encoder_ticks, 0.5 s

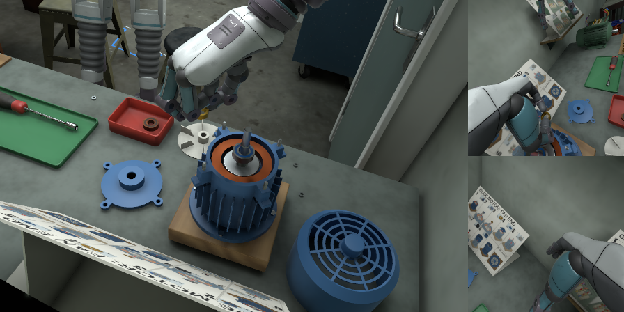R joints 84 37 -62 116 47 -97 64, 682 -70 364, 0 0 -100, 100 0 0, 119, tips 21 -14 152, 30 130 154, 6 130 155. L joints 110 66 -110 100 111 -43 -29, 673 309 237, -5 -4 -100, -61 80 0, 8, tips 24 -37 134, 27 -75 135, 9 -56 79. Torso joints 539. Base. Camera 1102 328 621, -68 6 -73, -4 99 12
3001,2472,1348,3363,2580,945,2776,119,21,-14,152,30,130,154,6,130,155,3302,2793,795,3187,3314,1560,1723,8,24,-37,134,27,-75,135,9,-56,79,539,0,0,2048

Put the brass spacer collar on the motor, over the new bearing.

3001,2473,1348,3363,2581,945,2776,119,21,-14,152,30,130,154,6,130,155,3272,2808,844,3081,3423,1464,1534,0,25,-41,131,27,-72,133,9,-56,79,539,0,0,2048
